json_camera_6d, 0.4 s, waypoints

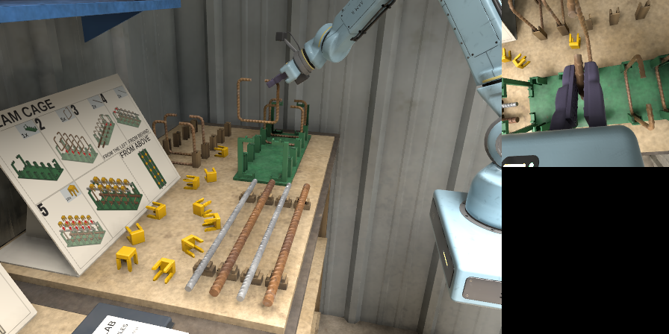R 60 -236 1161, -79 44 43, 27 -39 88, 8. Base. Camera 468, 0 -92 -39
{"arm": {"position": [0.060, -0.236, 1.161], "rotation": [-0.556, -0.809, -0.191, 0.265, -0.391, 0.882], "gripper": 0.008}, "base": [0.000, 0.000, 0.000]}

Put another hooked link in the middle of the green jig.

{"arm": {"position": [0.119, -0.207, 1.159], "rotation": [-0.551, -0.816, -0.178, 0.265, -0.373, 0.889], "gripper": 0.000}, "base": [0.000, 0.000, 0.000]}
